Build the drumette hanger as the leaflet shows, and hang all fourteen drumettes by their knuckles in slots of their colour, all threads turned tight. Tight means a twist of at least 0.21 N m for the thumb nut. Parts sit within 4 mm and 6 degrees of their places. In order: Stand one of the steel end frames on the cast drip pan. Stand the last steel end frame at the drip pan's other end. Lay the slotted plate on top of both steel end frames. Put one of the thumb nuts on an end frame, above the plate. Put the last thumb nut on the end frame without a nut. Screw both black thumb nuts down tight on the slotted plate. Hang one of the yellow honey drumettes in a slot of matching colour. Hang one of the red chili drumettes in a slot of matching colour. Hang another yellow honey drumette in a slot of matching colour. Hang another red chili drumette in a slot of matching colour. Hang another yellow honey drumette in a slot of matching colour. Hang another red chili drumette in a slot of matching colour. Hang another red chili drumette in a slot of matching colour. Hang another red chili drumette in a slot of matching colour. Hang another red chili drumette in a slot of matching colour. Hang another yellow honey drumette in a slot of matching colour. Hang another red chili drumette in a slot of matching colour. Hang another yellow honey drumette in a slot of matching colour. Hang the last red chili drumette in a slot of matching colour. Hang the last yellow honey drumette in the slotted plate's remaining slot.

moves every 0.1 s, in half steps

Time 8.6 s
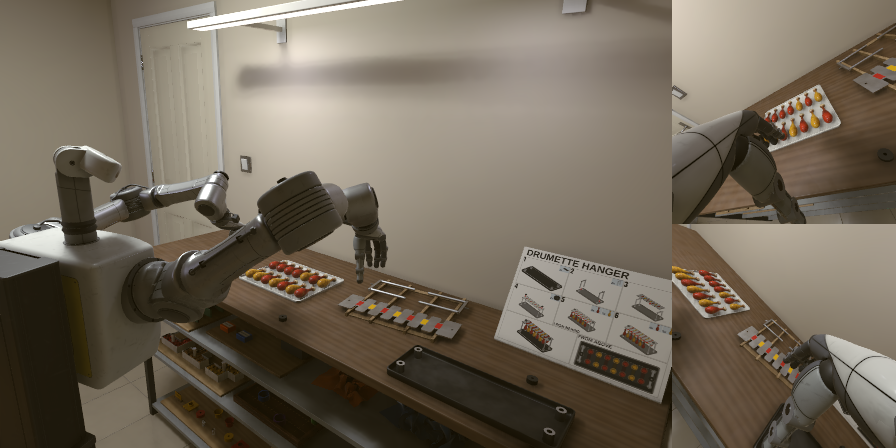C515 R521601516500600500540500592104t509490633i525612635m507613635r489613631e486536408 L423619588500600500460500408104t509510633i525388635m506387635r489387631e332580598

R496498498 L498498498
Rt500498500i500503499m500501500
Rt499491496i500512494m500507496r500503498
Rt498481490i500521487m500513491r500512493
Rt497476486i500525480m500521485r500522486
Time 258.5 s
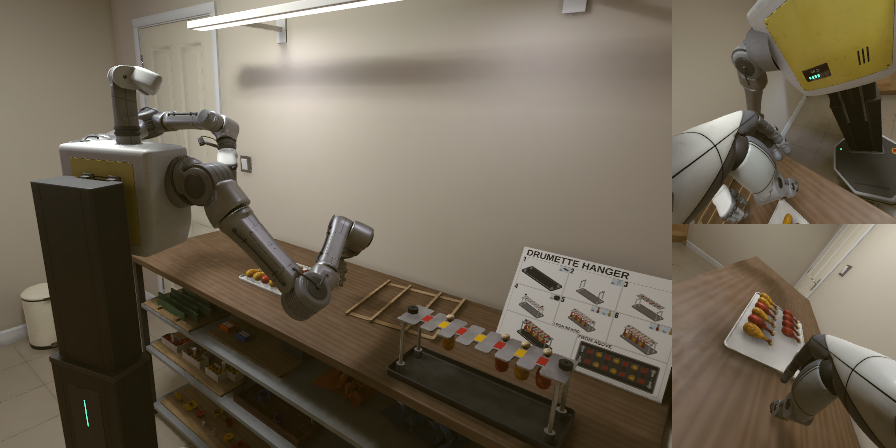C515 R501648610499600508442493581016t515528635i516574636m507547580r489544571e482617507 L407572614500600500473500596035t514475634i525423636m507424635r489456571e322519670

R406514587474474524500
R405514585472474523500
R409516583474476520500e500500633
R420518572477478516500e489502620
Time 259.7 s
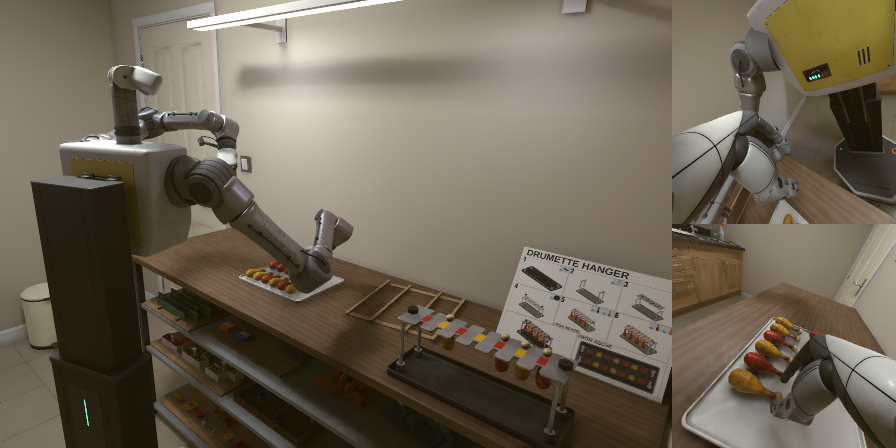C515 R473656634480595477424500565016t515528635i516574636m507547580r489544571e483616548 L407571614500600500473500596035t514475634i525423636m507424635r489456571e322519669

R498530500500502500500t500503500i500497500
R498534500t501507500i500493500
R498526500i501493500
R498516498t501506500i501493500
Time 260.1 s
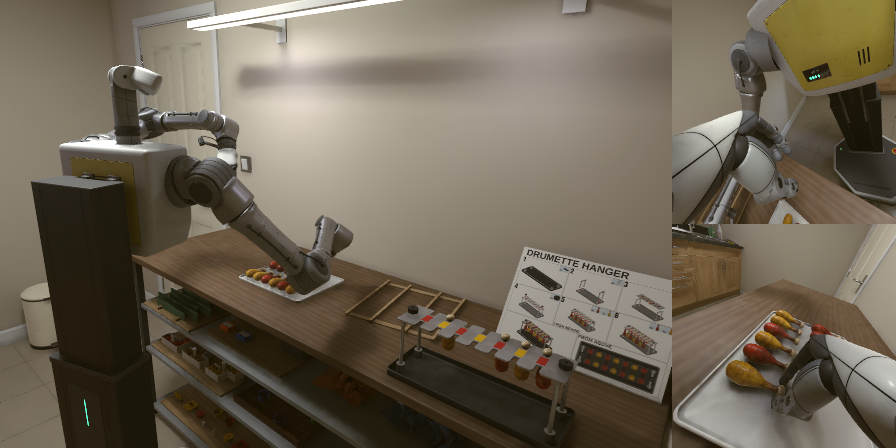C515 R473663635480595477424500565008t516533635i516568636m507547580r489544571e481618549 L407572614500600500473500596035t514475634i525423636m507424635r489456571e322519670

Rt501506500i501493500
Rt501505498i501494498
Rt501509497i501490497m500500497r500500497
Rt501510496i501490496
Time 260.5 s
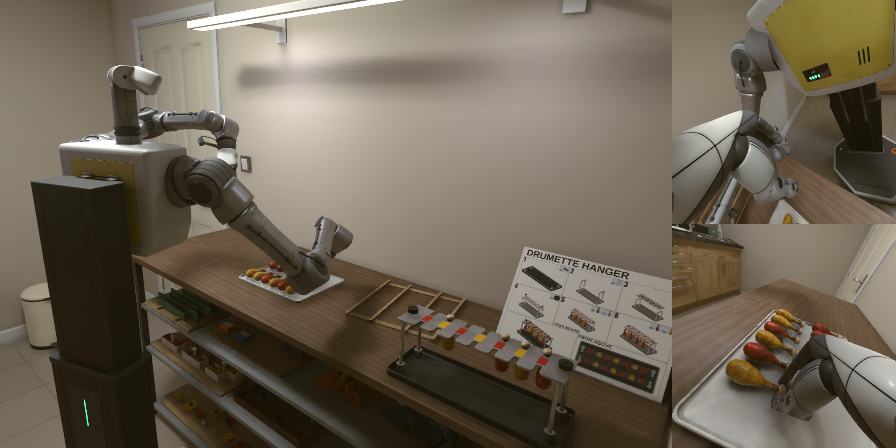C515 R473664635480595477424500565006t516534635i517566636m507547579r489544569e481618549 L407572614500600500473500596035t514475634i525423636m507424635r489456571e322519669

Rt501510497i501491497m500500496r500500497
Rt501509497m500500497r500500497
Rt501509498m500500497r500500497
Rt501509498m500500497r500500497
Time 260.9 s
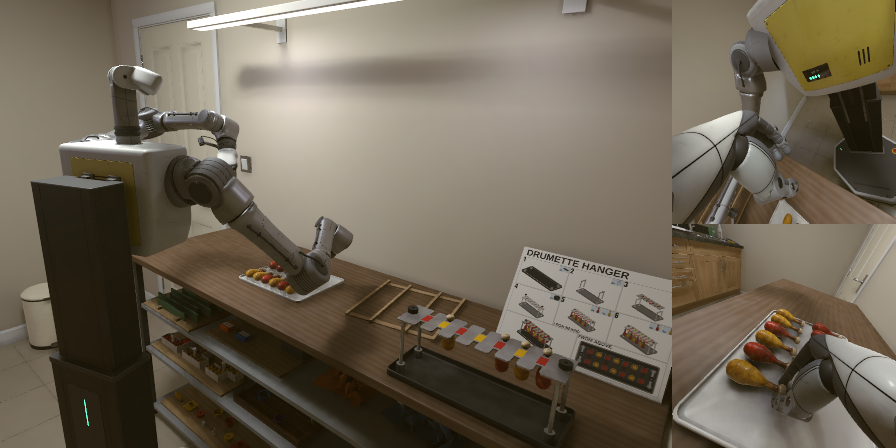C515 R473664634480595477424500565006t516535634i517566636m507548575r489544566e481618549 L407572614500600500473500596035t514475634i525423636m507424635r489456571e322519670

Rt501509498m500500497r500501497
hold
Rt501509498m500500497r500501497
hold
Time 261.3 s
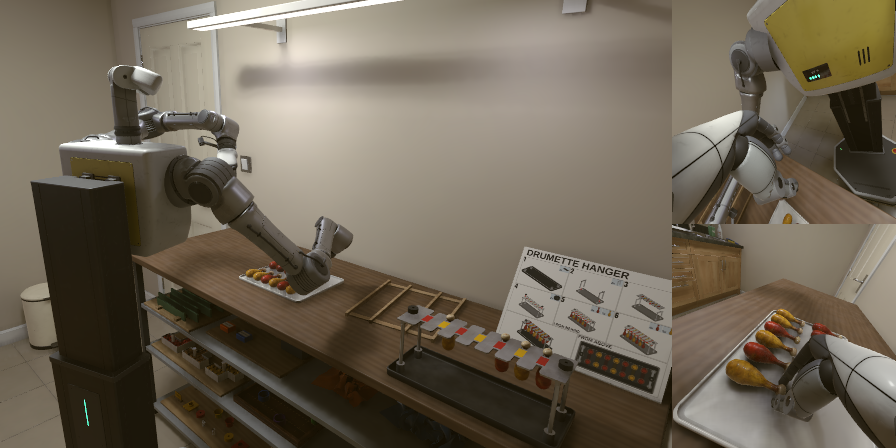C515 R473664634480595477424500565006t516534634i517566635m507548572r489545562e481618549 L407571614500600500473500596035t514475634i525423636m507424635r489456571e322519669

Rt501509498m500500497r500501498
R498500498
Rt501509497m500501497r499502499
hold
hold
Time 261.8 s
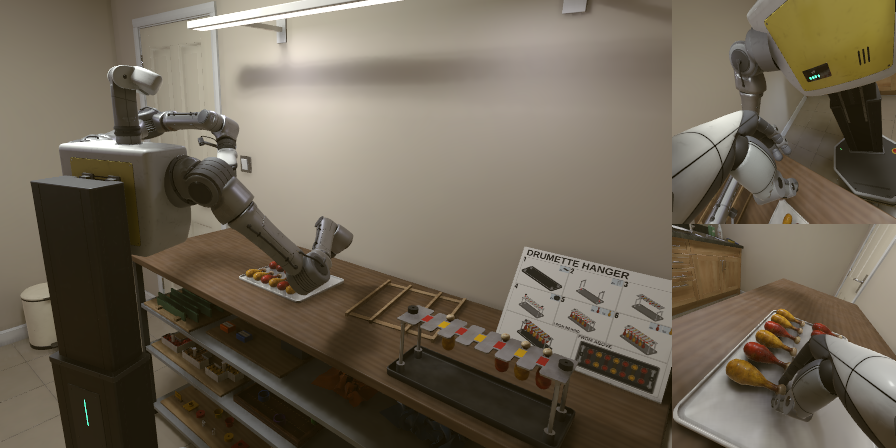C515 R473664634480595477424500565006t516535634i517566635m507548568r489546560e481618549 L407571614500600500473500596035t514475634i525423636m507424635r489456571e322519669

R496490496509500493500
R493480495520500482500
R491470493534500473500
R489462489543500464500
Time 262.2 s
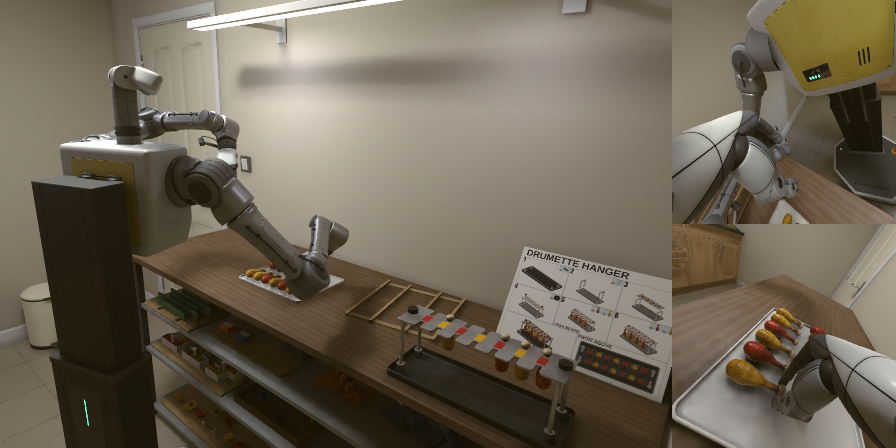C515 R473661634491599489424500565007t516534634i517566635m507549568r488547560e481620541 L407572614500600500473500596035t514475634i525423636m507424635r489456571e322519670

R489460487548500459500e479526422
R489460489548500459500e469528425
R489462491545500464500
R489460491541500466500
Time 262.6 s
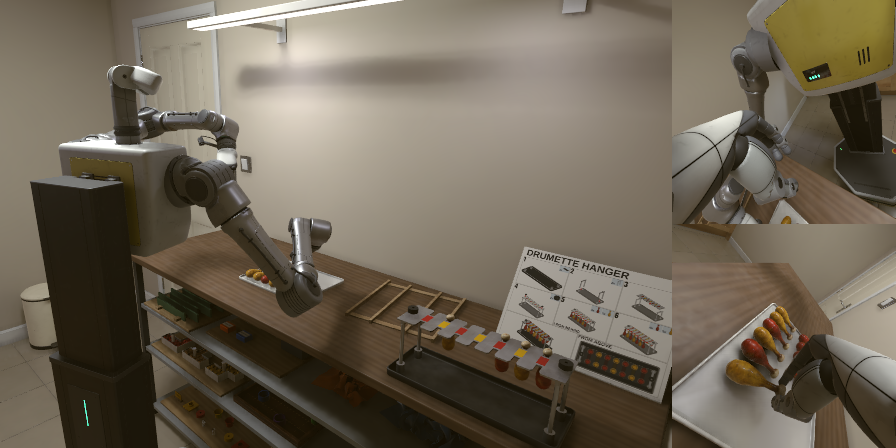C515 R472652634519596522424500565007t516534634i517566635m507549568r488547560e475625525 L407571613500600500473500596035t514475634i525423636m507424635r489456571e322519670

R489452489539500468500
R491446489533500471500
R503446488522504480500
R519454486509508489500e499500490
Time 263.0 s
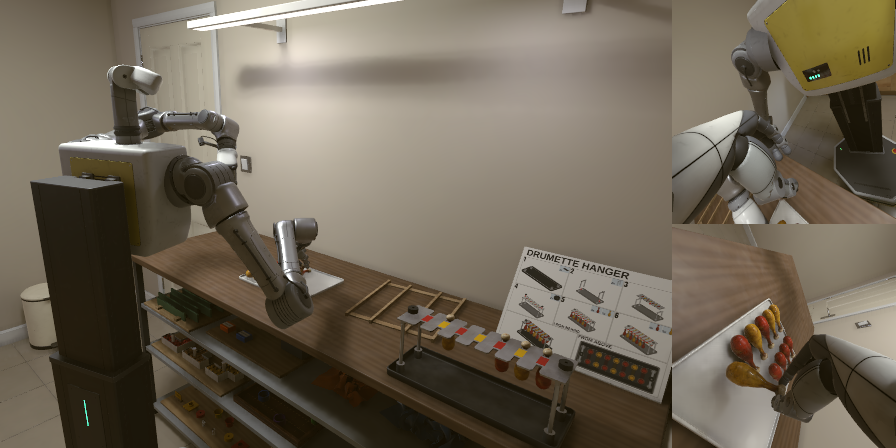C515 R472643632536584541424500566007t516534634i517566635m507549568r488547560e470627515 L407571614500600500473500596035t514475634i525423636m507424635r489456571e322519670

R550462477498516496500e514490497
R577468467490526501500e524482496
R598474457488534503500e527478491
R606478452486538503500e527478489
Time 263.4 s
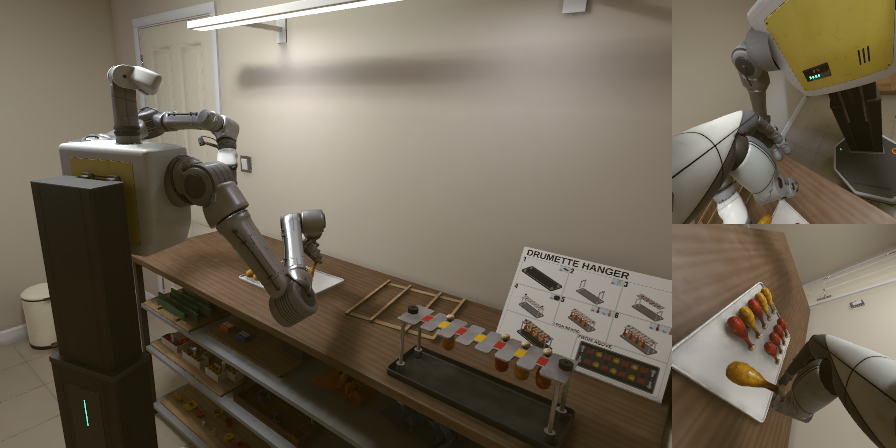C515 R487635626543584532437503578007t516534634i517566635m507549568r488547560e474624513 L407572614500600500473500596035t514475634i525423636m507424635r489456571e322519670

R610482448486540503500e525480492
R609484446488542503500e523480492
R609488444488544505500e520482494
R609488442488546505500e518484498
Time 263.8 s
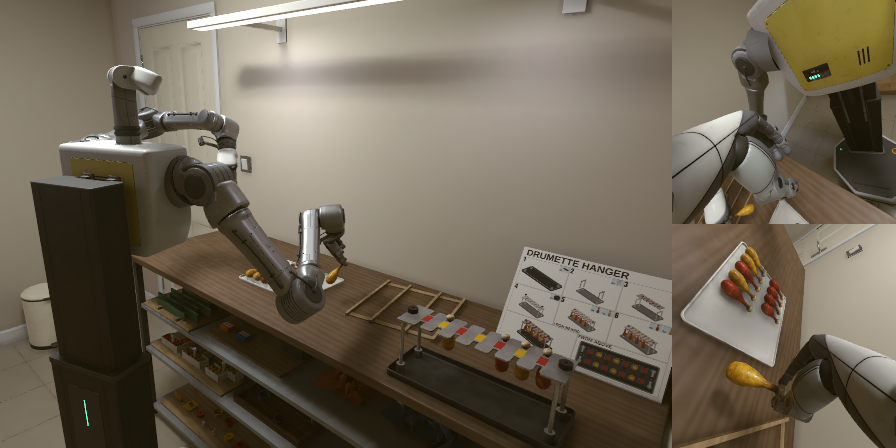C515 R510633613546588511462509592007t516534634i517566635m507549568r488547560e479620510 L407571614500600500473500596035t514475634i525423636m507424635r489456571e322519670

R609490440490548503500
R607490436490550503500
R604490430492554503500
R600488427494556501500
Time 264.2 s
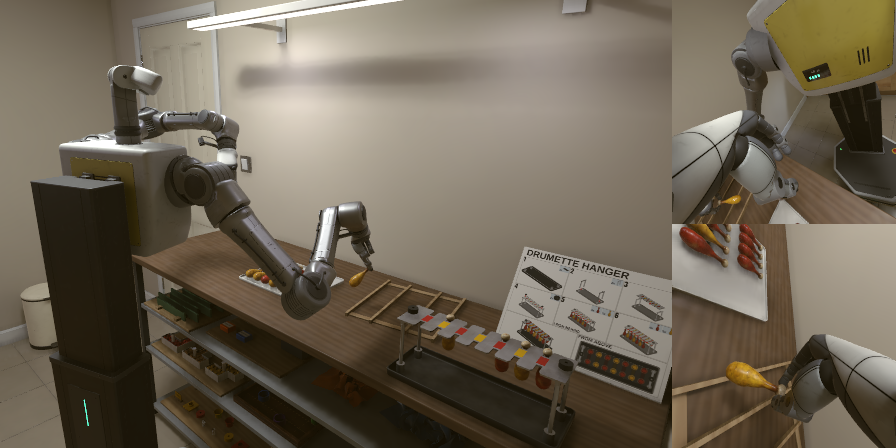C515 R533631599543590490495514599007t516534634i517566635m507549568r488547560e482617508 L407571614500600500473500596035t514475634i525423636m507424635r489456571e322519670

R595490421494558499500e507494505
R591488415494560497500e507496507
R586488412493562495500
R582490408493564493500
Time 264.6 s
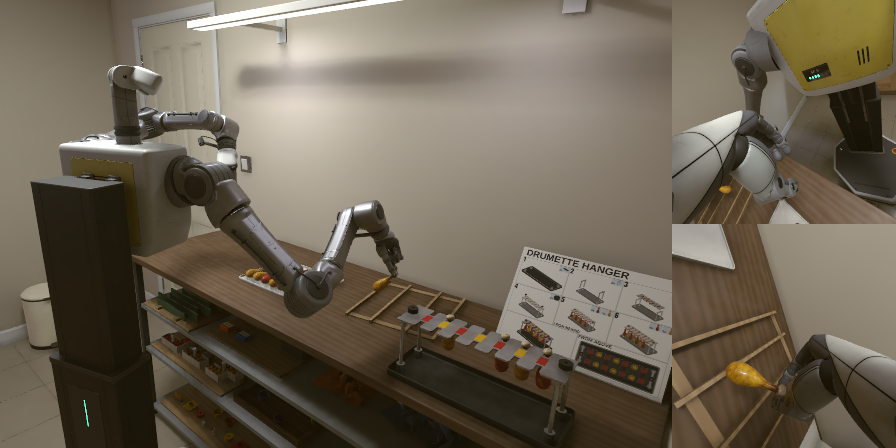C515 R552629581535589470536517592007t516534634i517566635m507549568r488547560e483615508 L407572614500600500473500596035t514475634i525423636m507424635r489456571e322519670

R576490405495564490500
R573490401493564489500
R569490397491562487500
R569488395489560485500
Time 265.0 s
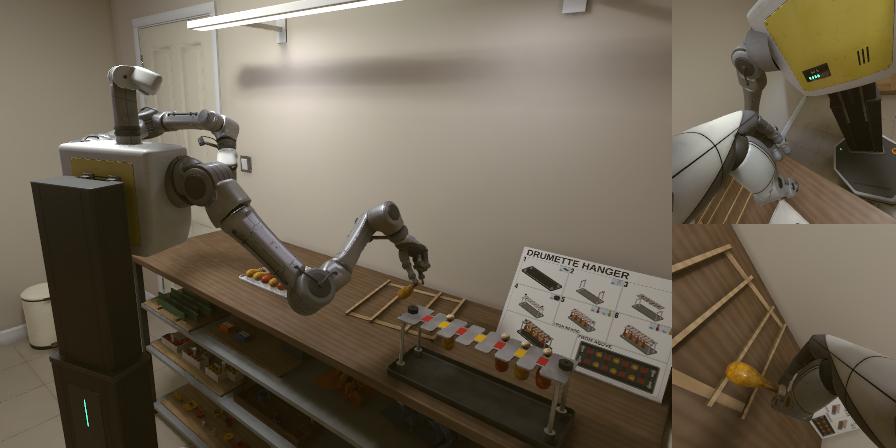C515 R567627560523585453574517566007t516534634i517566635m507549568r488547560e485614508 L407571614500600500473500596035t514475634i525423636m507424635r489456571e322519670

R567490393488558483500
R569490393486558483500
R567492393482554484500
R567492393480552484500
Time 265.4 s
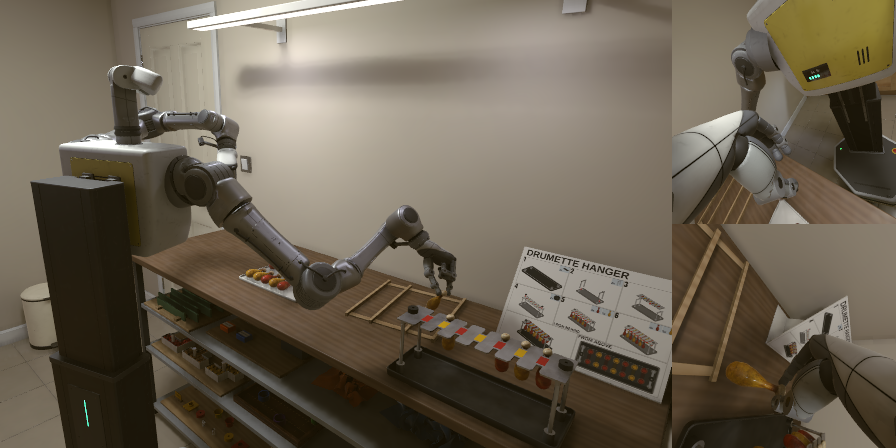C515 R581626537509579439595512529007t516534634i517566635m507549568r488547560e489609509 L407571614500600500473500596035t514475634i525423636m507424635r489456571e322519670

R566492391481550486500
R566492389479548486500
R560494392479544488500
R553496395479540490500
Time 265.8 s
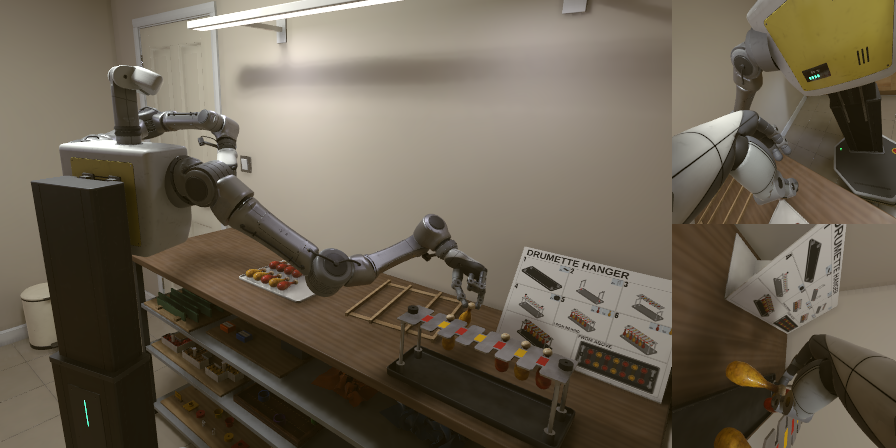C515 R594624514491570429600506494007t516534634i517566635m507549568r488547560e497600512 L407572614500600500473500596035t514475634i525423636m507424635r489456571e322519670

R537496404481534494500
R522496416486526495500
R504498437489516495500
R492500455494508497500
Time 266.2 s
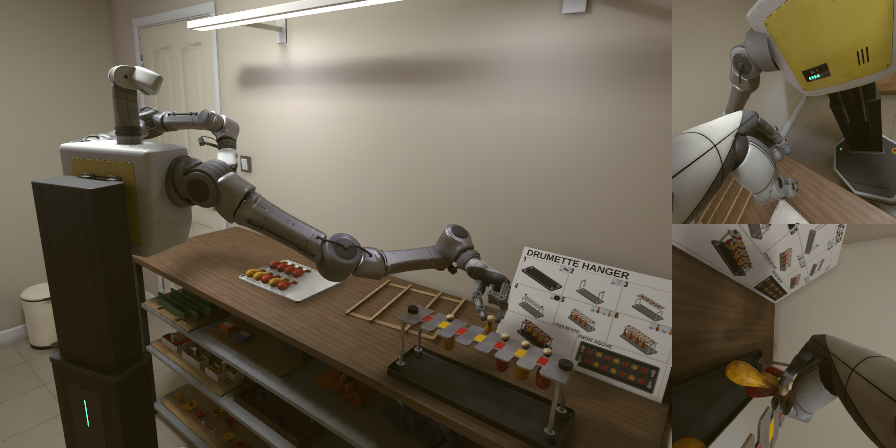C515 R600624497479563425596501473007t516534634i517566635m507549568r488547560e502593516 L407572614500600500473500596035t514475634i525423636m507424635r489456571e322519670

R490500475
hold
hold
hold
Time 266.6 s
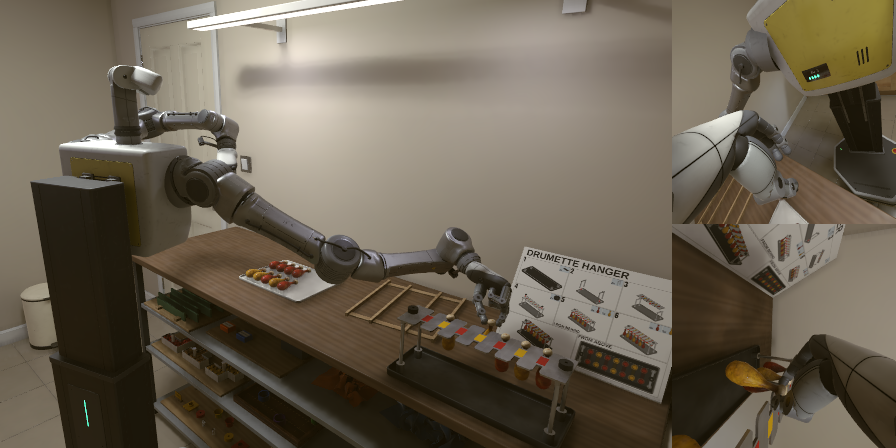C515 R599624494478562425596500472007t516534634i517566635m507549568r488547560e501593514 L407571614500600500473500596035t514475634i525423636m507424635r489456571e322519670

hold
R491494489
R484494479
R478496474
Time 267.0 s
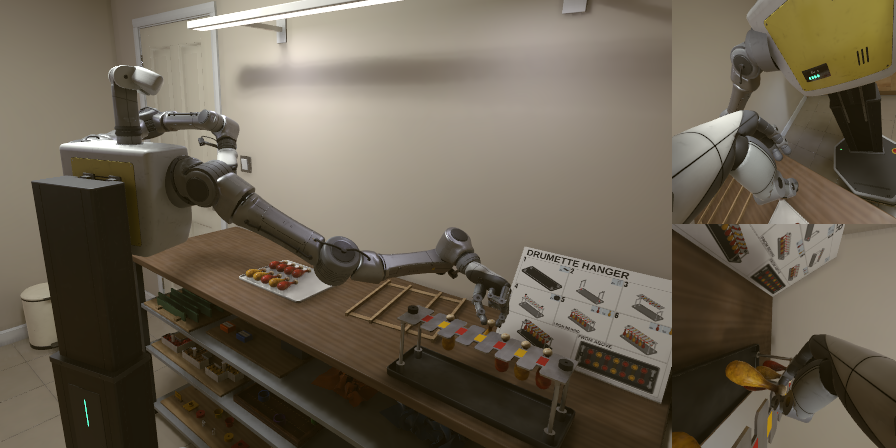C515 R598624492478562425596500472007t516534634i517566635m507549568r488547560e500594512 L407572614500600500473500596035t514475634i525423636m507424635r489456571e322519670

R476498474
R478502480
R483506486t501507498i501494498
Rt500502500i500498500
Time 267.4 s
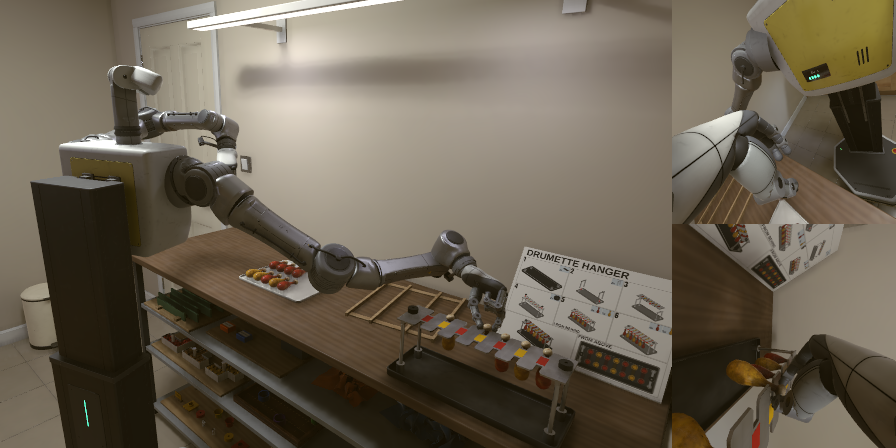C515 R594625488478562425596500473007t516534634i517566635m507549568r488547560e497597506 L407571614500600500473500596035t514475634i525423636m507424635r489456571e322519670

Rt500499500i500501500
hold
Rt500499500
Ri500501500
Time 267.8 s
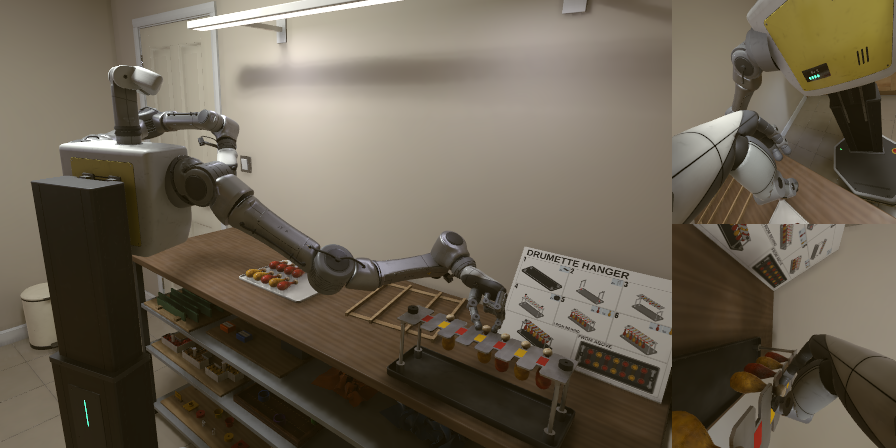C515 R594625488478562425596500472009t516533634i517567636m507549568r488547560e497597506 L407572614500600500473500596035t514475634i525423636m507424635r489456571e322519670

Rt500497500i500503500
Rt499495500i499506500m500499503r500499503
Rt499496500m500499505r501497507
Ri500503500m499499508r501497507
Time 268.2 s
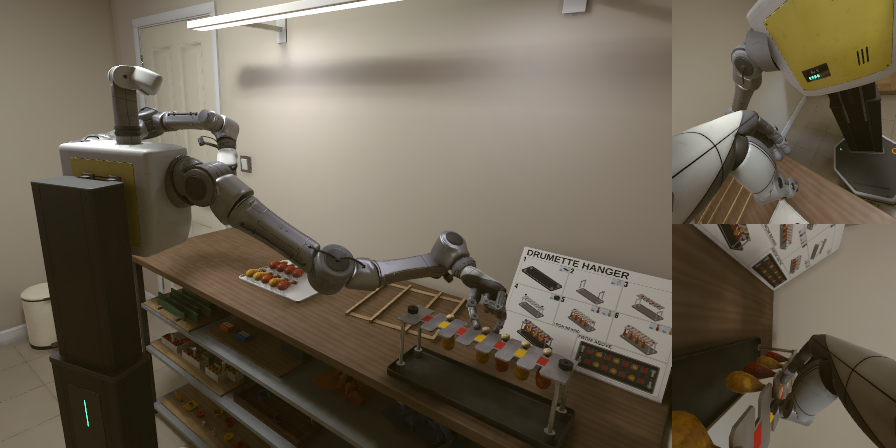C515 R594625488478562425596500472016t515528634i516573636m507548570r489545563e497597506 L407571614500600500473500596035t514475634i525423636m507424635r489456571e322519670

Rm499500505r500498507
Rm500501504
Rm500500502r500500503
Rm500500502
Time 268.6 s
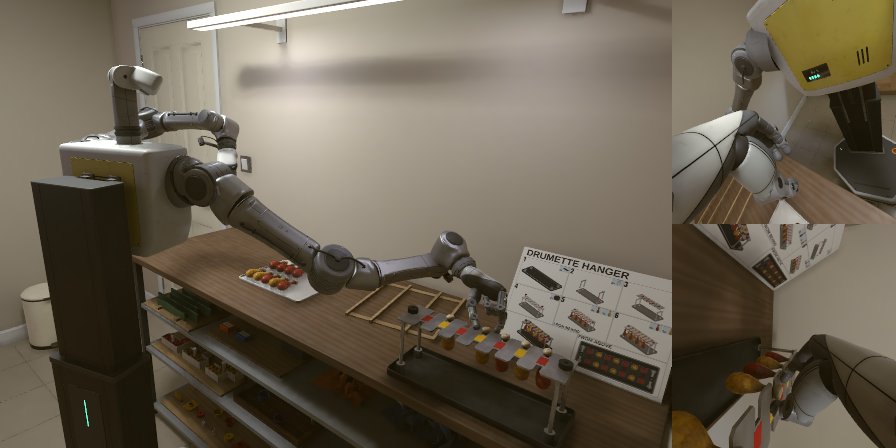C515 R594625488478562425596500472017t515528634i517574636m507548576r489543570e497597506 L407571614500600500473500596035t514475634i525423636m507424635r489456571e322519670

Rm500500502
Rm500500502
Rm500500502
R496494498m500500502
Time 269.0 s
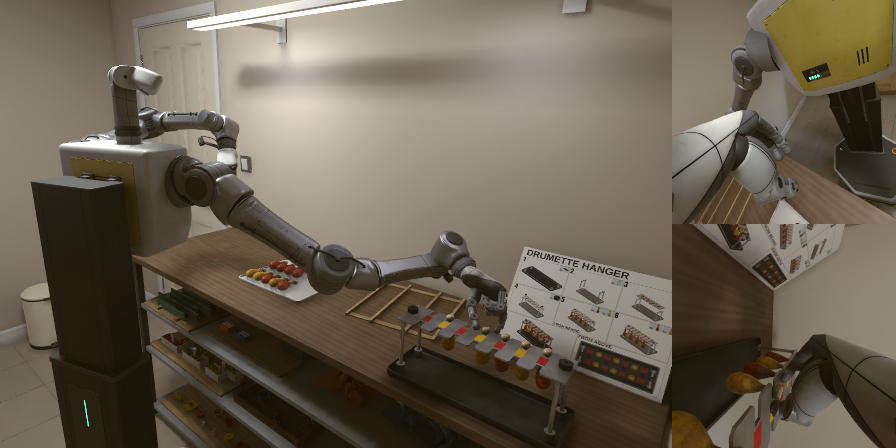C515 R594625488478562425596500472017t515528634i517574636m507547578r489544571e497597506 L407571614500600500473500596035t514475634i525423636m507424635r489456571e322519670

R494478501
R491460507498496500500
R480456524494488501500m500500501
R466464543492478499500e483514469
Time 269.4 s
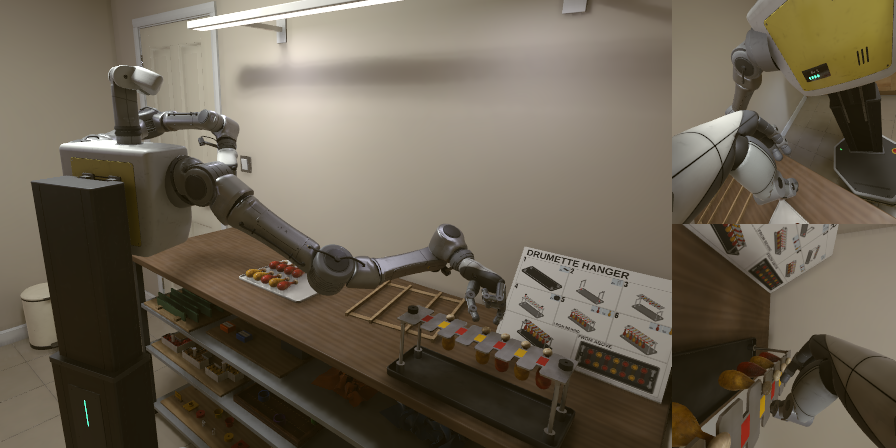C515 R592619490481561423597500476017t515528634i517574636m507547580r489544571e496597503 L407572614500600500473500596035t514475634i525423636m507424635r489456571e322519670

R450470569488464499500
R438474588486454499500
R429478601486448497500
R428482607488444497500
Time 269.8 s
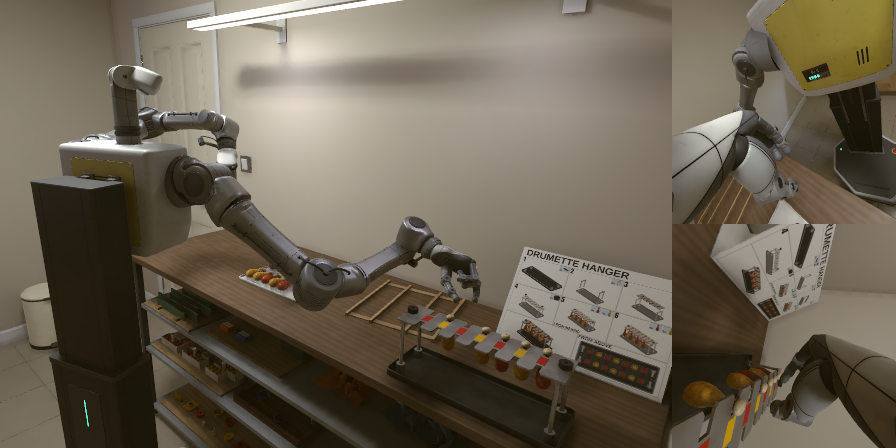C515 R582614507507553416600497507017t515528634i517574636m507547580r489544571e488604493 L407571614500600500473500596035t514475634i525423636m507424635r489456571e322519670

R428488609492442497500e466518461
R428494609496440498500e470512463
R430498607500440498500e471510467
R431502607504438500500e473508470
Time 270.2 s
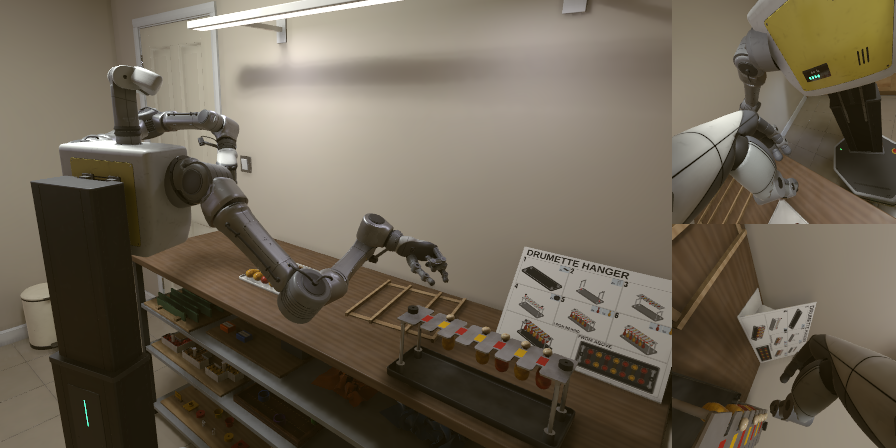C515 R570612530543549424588496548017t515528634i517574636m507547580r489544571e481607485 L407571614500600500473500596035t514475634i525423636m507424635r489456571e322519670

R435510606508438501500e475506472
R439518606512438503500e480502474
R445526605517440506500
R449532603519440512500
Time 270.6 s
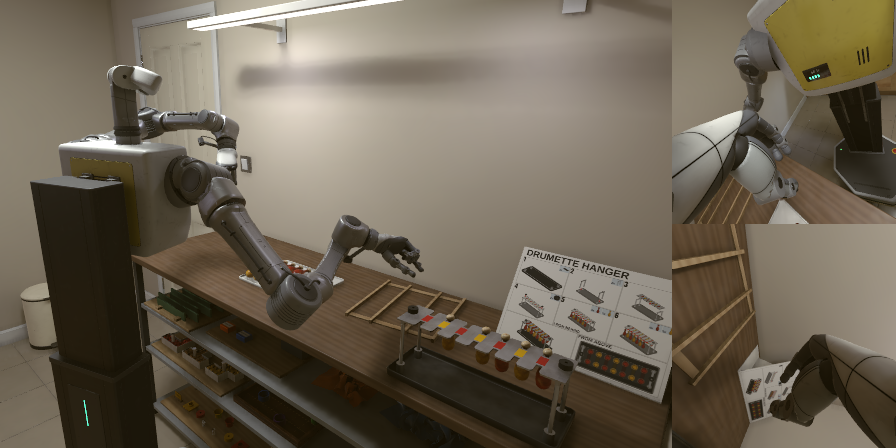C515 R559616554569554453560492580017t515528634i517574636m507547580r489544571e476607479 L407571614500600500473500596035t514475634i525423636m507424635r489456571e322519670

R451538601520442518500
R453542601520444522500
R455546601521446528500
R455548601519448532500
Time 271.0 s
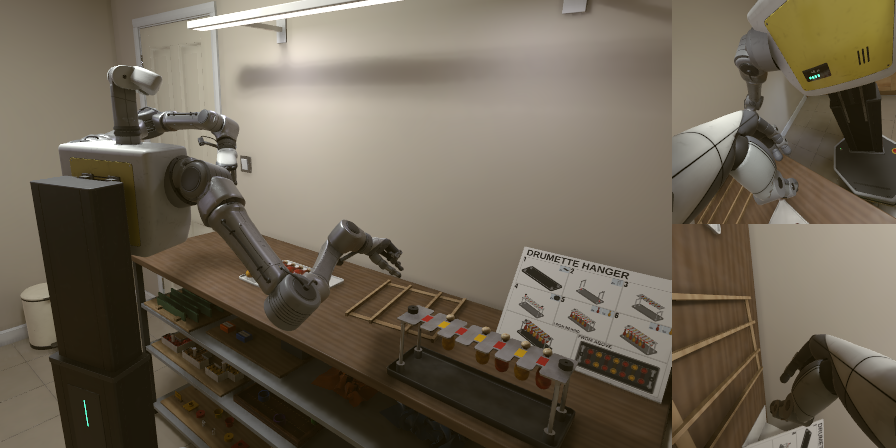C515 R551624574573567484531488594017t515528634i517574636m507547580r489544571e477606478 L407571614500600500473500596035t514475634i525423636m507424635r489456571e322519670

R451546599513452537500
R449544599510456539500
R443540600506458542500
R439536600502460540500
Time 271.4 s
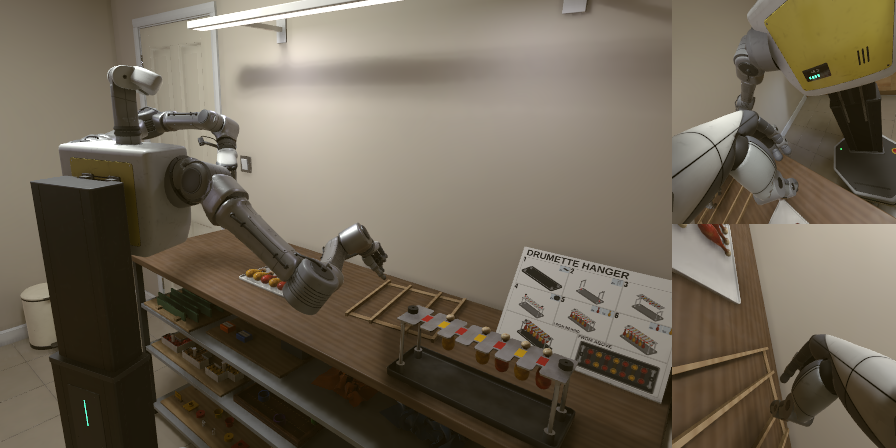C515 R541635595554583511503484599017t515528634i517574636m507547580r489544571e488597483 L407571614500600500473500596035t514475634i525423636m507424635r489456571e322519670

R435530598496462541500
R431526597494464539500
R427522597489464537500
R424520595487464533500
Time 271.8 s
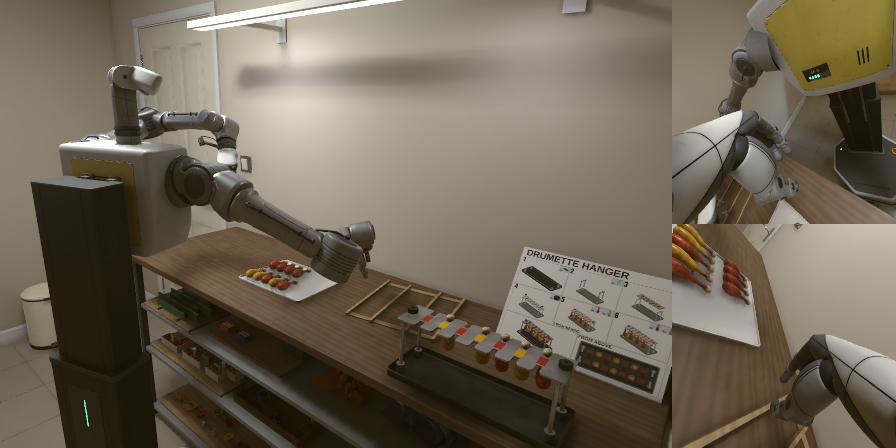C515 R524643619523596518478487597017t515528634i517574636m507547580r489544571e502585501 L407572614500600500473500596035t514475634i525423636m507424635r489456571e322519670

R422514596485466532500e530494626
R418512596483466530500e512518633
R413510598482466528500
R412510596480466526500
